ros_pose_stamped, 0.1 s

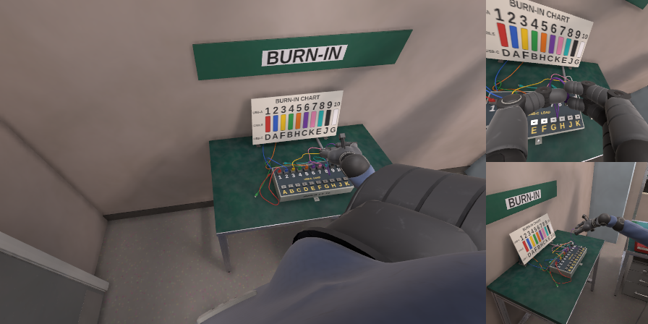R 406 -725 285, 55 -62 -56, -60 -76 25, 0, tips 0 -12 158, 15 4 159, -15 11 161. Base. Head -35 50. Camera 112 -52 952, 53 -36 -77, -57 -82 0
pose: {position: {x: 0.4060, y: -0.7252, z: 0.2848}, orientation: {x: 0.852, y: -0.232, z: 0.394, w: 0.255}}
gripper: {position: 0.0000}
thumb: {thumb_x: 0.0000, thumb_y: -0.0116, thumb_z: 0.1576}
index: {index_x: 0.0152, index_y: 0.0044, index_z: 0.1593}
middle: {middle_x: -0.0152, middle_y: 0.0113, middle_z: 0.1613}
base: {forward: 0.0000, left: 0.0000, turn_left: 0.000}
head: {pan: -0.610, tilt: 0.874}

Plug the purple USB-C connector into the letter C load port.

pose: {position: {x: 0.4452, y: -0.7484, z: 0.3177}, orientation: {x: 0.827, y: -0.278, z: 0.418, w: 0.254}}
gripper: {position: 0.0002}
thumb: {thumb_x: 0.0000, thumb_y: -0.0078, thumb_z: 0.1555}
index: {index_x: 0.0152, index_y: 0.0021, index_z: 0.1577}
middle: {middle_x: -0.0152, middle_y: 0.0046, middle_z: 0.1574}
head: {pan: -0.607, tilt: 0.873}
